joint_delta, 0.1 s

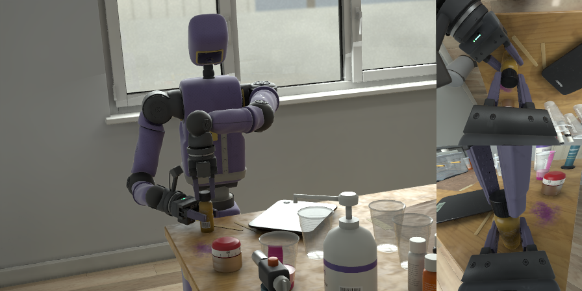R joints 7 19 -8 107 -102 34 -58, 429 -78 44, 74 66 -13, 67 -74 0, 33. L joints 93 -9 -78 52 -102 96 -123, 426 -81 98, 0 0 -100, 5 100 0, 27. Torso joints 248. Camera 1781 -226 504, -97 13 -20, 15 99 -7

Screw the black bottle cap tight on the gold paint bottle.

R502499499497503499496467 L508502485504517493230473
